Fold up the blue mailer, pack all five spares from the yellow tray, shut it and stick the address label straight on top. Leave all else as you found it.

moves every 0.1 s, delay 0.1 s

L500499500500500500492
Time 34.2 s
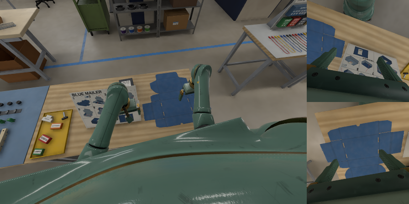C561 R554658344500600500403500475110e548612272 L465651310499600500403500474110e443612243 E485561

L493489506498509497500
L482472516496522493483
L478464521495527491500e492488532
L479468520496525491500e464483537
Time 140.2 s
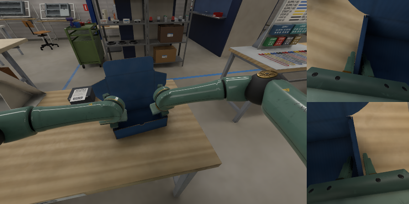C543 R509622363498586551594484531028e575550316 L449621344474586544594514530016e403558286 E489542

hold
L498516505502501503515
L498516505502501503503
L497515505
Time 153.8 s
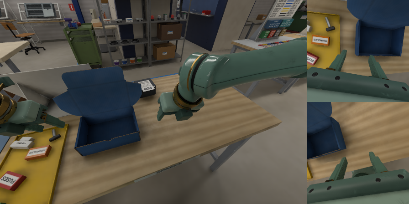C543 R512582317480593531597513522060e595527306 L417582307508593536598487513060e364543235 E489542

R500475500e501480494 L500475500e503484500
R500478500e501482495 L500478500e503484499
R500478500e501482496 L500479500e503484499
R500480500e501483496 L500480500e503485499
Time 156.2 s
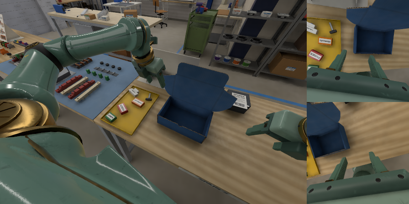C548 R576582285509593536582513445060e622528215 L503581348531593519577487438060e416547336 E536548

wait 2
L478515500496486501500
L457530500493472502503
L449534499492468502500
L449534499491467503500
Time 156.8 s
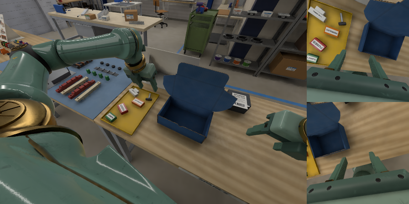C548 R576582285509593536582513445060e622528215 L491590349525595520591485461063e409547332 E536548

L451533499491467503500
L452534499491468503500
L451534499491468503500
L450534499491467503503
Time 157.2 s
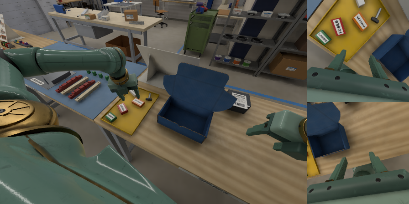C548 R576582285509593536582513445060e622528215 L470605348512598515598486512063e395544321 E536548

L450534498492467503500
L451534498492468503500
L452533498491468503500
L455531498492470503500
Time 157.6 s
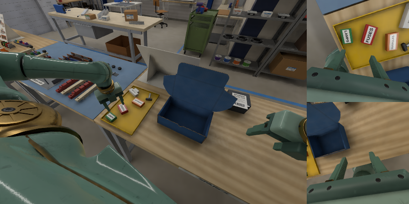C548 R576582285509593536582513445060e622528215 L448620348503600506580494559066e388540313 E536548

L471519499495482502500
L490505499499494501500
hold
hold
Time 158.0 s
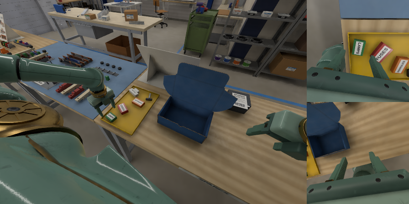C548 R576582285509593536582513445060e622528215 L438627347500600500565500576066e386538310 E536548

hold
hold
L501500501
hold
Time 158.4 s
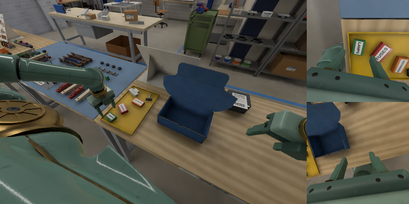C548 R576582285509593536582513445060e622528215 L438627347500600500565500576066e386538310 E536548

hold
hold
L499512500500498499500
L499524500500496499500
L499529499500497500500
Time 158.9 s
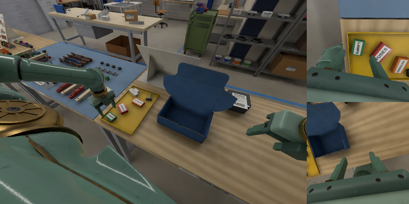C548 R576582285509593536582513445060e622528215 L438629348500600500564500577066e387539311 E536548

L499527499
L500519499
L500510499
L500504500
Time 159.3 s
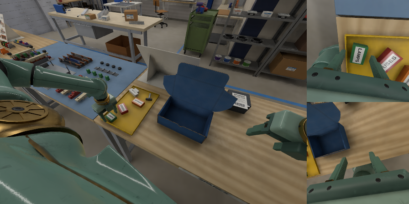C548 R576582285509593536582513445060e622528215 L438641348500600500562500579066e390543315 E536548

hold
hold
L500499500500500500460
L500499500500500500460
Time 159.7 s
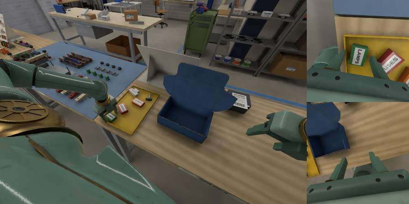C548 R576582285509593536582513445060e622528215 L438642348500600500562500579066e390544315 E536548

L500499500500500500460
L500500499500500500461
hold
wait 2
L503473499
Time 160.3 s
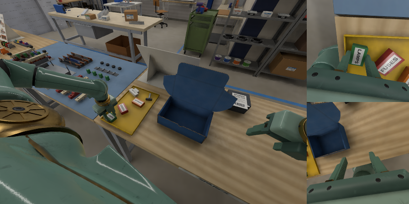C548 R576582285509593536582513445060e622528215 L438642348500600500562500579038e390544315 E536548

L510449498500499500500
L530456495
L550475491499498500500
L561488490499498500500
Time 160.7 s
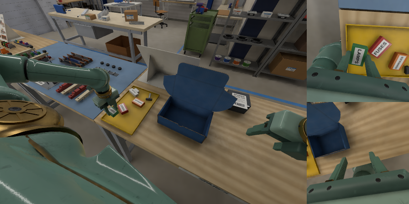C548 R576582285509593536582513445060e623528215 L444627347500600501561499579038e389541313 E536548

L564495490500498500500e535527534
L564497489500497500500
R500499499 L563496489
L563496488500498500500
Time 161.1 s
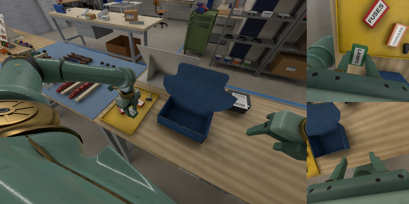C548 R576582285509593536582513445060e622528215 L475624341500600500558500582038e403552327 E536548

L563496489500498499500
L563497489500498499500
L563497489500498500500
L563496488501497500500
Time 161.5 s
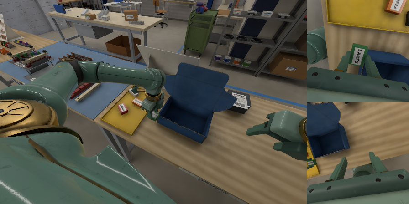C548 R576582285509593536582513445060e622528215 L499622337500600500556500583038e427560338 E536548

L563496488501497499500
L563497489500498499500
L563497489500498499500
L563497489501498499500
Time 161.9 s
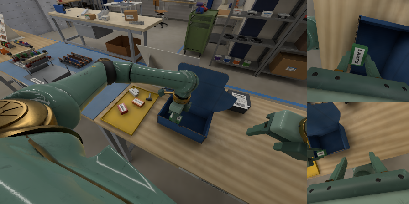C548 R576582285509593536582513445060e622528215 L527621332499600500552501585038e456562341 E536548

L558497490501498499500
L536498493
hold
L499499501
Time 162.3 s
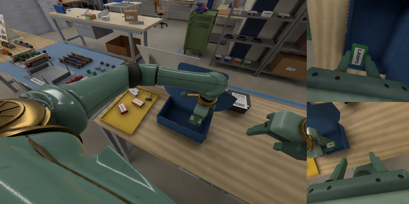C548 R576582285509593536582513445060e622528215 L550620328499600500550500587038e478562336 E536548

hold
L500500500
hold
L500510500
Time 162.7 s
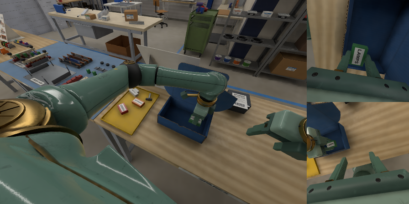C548 R576582285509593536582513445060e622528215 L550620328500600500550500587038e479562336 E536548

L500528501
L500541501
L500545501
L500536500
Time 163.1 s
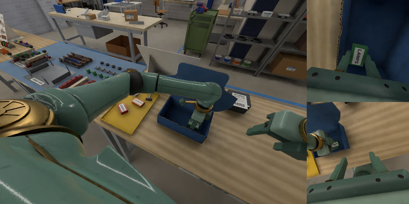C548 R576582285509593536582513445060e622528215 L551633329499600500550501587038e479568334 E536548

L499522499
L499509499500500499514
L500503500500500499511
hold
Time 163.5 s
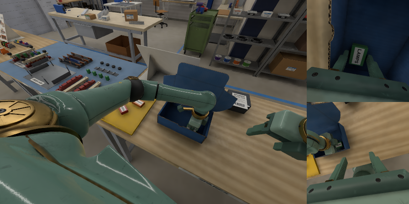C548 R576582285509593536582513445060e622528215 L551642329500600500550500587049e479574331 E536548

hold
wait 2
L499472500
L496447501
L483445507500502501500
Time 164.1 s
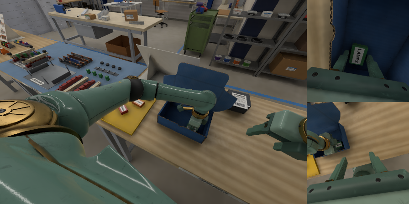C548 R576582285509593536582513445060e622528215 L551637329501600500550500587049e479572332 E536548

L467457513500505501505
L454474520499507500500
L445488523499508500500
L441495524499509501500
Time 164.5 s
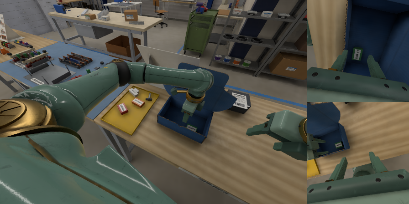C548 R576582285509593536582513445060e622528215 L538619334501600500555499583054e465562340 E536548

L441497524500509501505
L441497525500508501500
L441497525499508501503
L441496524499509501500
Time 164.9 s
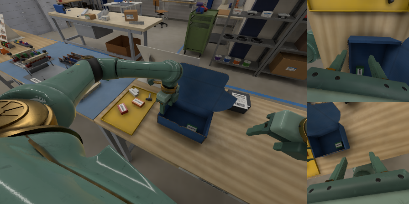C548 R576582285509593536582513445060e622528215 L513617345501600500566499575059e440560341 E536548

L441497524500509501503
L441500523500509500500
L441505520500509500503
L441512517500508500500
